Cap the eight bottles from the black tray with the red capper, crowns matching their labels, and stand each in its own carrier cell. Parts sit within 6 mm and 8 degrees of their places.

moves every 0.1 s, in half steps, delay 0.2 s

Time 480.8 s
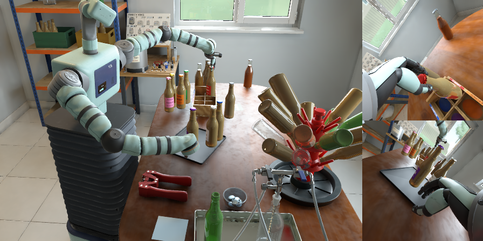C529 R509699534489595529535476591030t512518604i520561605m505561606e439649482 L553667728500600499473499404024t513480605i520445605m506441606e475601692

Lt500511499m500492499
Lt500506500i500493500
Li500499501
hold
Lt500499500i500501500
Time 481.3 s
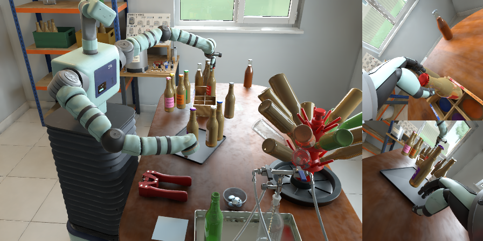C529 R509699534489595529535476591030t512518604i520561605m505561606e439649482 L553667728500600499472499404047t513491604i520431605m506432605e475601692

hold
hold
L496480499
L494462498
L487446490
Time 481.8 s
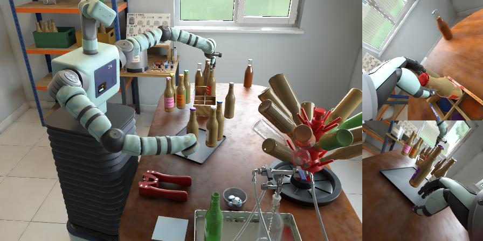C529 R509699534489595529535476591030t512518604i520561605m505561606e439649482 L553667728500600499472499404047t512490604i520432605m506431605e475601692

L475436483
L451440469501498498500
L429450454
L417464447
L412480446499498502500
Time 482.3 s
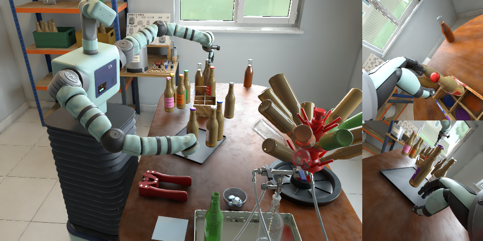C529 R509699534489595529535476591030t512518604i520561605m505561606e439649482 L547654724501600500473500404047t512490604i520432605m506431605e466594697

L411494445
L412504443
L412514443499498502500e449502513
L415522446
L420528450
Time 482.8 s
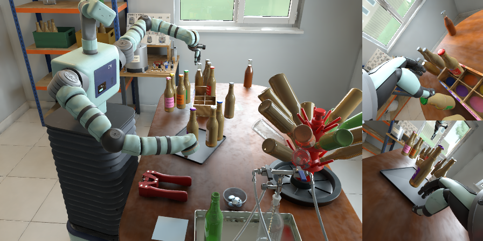C529 R509699534489595529535476591030t512518604i520561605m505561606e440649483 L524650710501600501473501404047t512490604i520432605m506431605e446589705

L426526455500498503500
L443518463
L461510475
L479504488
hold
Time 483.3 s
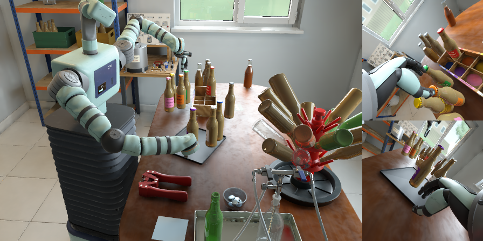C529 R509699534489595529535476591030t512518604i520561605m505561606e440649482 L505657698501600502475502403047t512490604i520432605m506431605e435589707

hold
L498496499
hold
hold
hold
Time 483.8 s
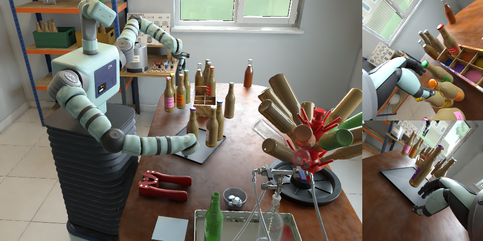C529 R509699534489595529535476591030t512518604i520561605m505561606e440649482 L502658696500600501475501403047t512490604i520432605m506431605e434588707

hold
L496510499
L494524501
L496536502
L497542500t500497500i500503500m500503500
L497538500t500495500i500505500m500505500
L496528499t500495500i500505500m500505500
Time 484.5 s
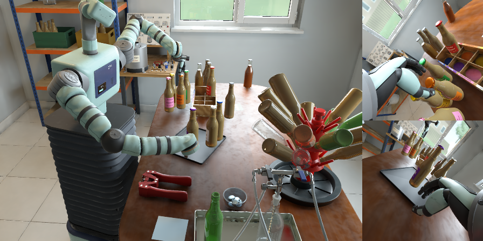C529 R509699534489595529535476591030t512518604i520561605m505561606e440649482 L502663697500600501475501403047t512490604i520432605m506431605e436588707

L497512498t500496500i500505500m500505500
Lt500496500i500505500m500505500
Lt500496500i500505500m500505500
Lt500496500i500505500m500505500
Lt500496500i500505500m500505500
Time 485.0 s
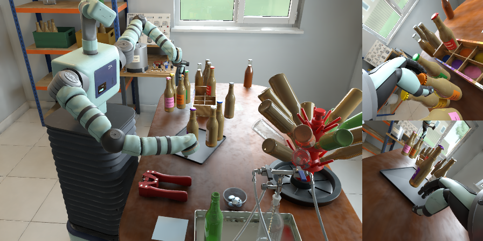C529 R509699534489595529535476591030t512518604i520561605m505561606e440649482 L502670697500600501475501403034t513484604i520439605m506438605e440589706

Lt500496500i500505500m500505500
Lt500496500i500505500m499500500
Lt500499500i500501500m500501500
Lt501491498i499504499m500505498
Lt501484496i499507498m500509497
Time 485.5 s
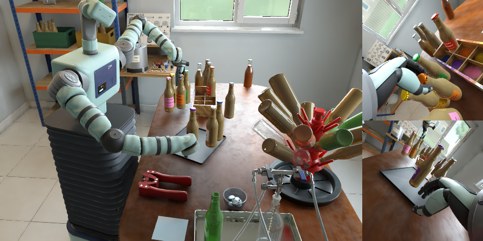C529 R509699534489595529535476591030t512518604i520561605m505561606e440649482 L502670697500600501475501403024t513481605i520445606m505443606e440589706

hold
Lt501484496i499509498m500510497
L497492498t501485496
L497484498
L498470499t501483495i498508497e486504504
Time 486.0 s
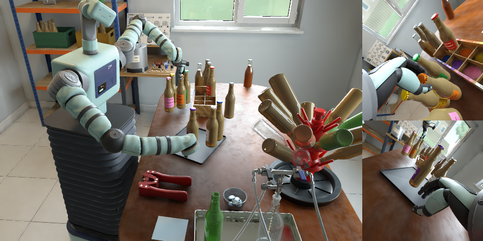C529 R509699534489595529535476591030t512518604i520561605m505561606e440649482 L502670697500600501475501403022t513479604i520446606m505444605e440589706

L498452499t502481494i498508497m499511496
L497436498t502479493i498509496m499512495
L500416497500502500500t502478493
L505420494500504500500i499510497
L509444492500506500500
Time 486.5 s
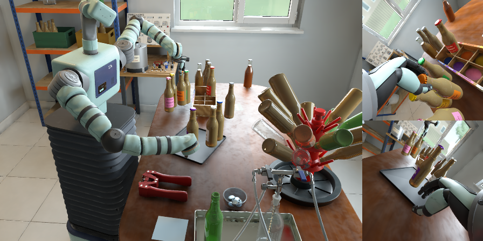C529 R509699534489595529535476591030t512518604i520561605m505561606e439649482 L502662697500600501475501403021t513478604i520447605m505444606e435589707

L519464489500510500500
L527472485500516500500
L534476483500520500500
L542480479500524500500
L550486481500528500500
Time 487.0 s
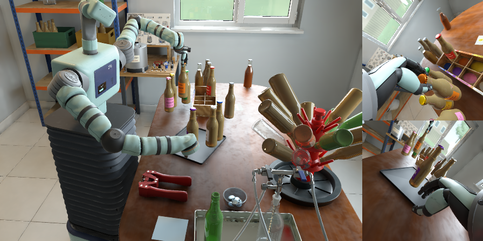C529 R509699534489595529535476591030t512518604i520561605m505561606e440649482 L507648694500600500467500406020t513478604i520448605m505444606e434588707

L558490487500532497500
L563492494500534497500
L565492505501536498500
L566492516501538498500
L563492527498538499500
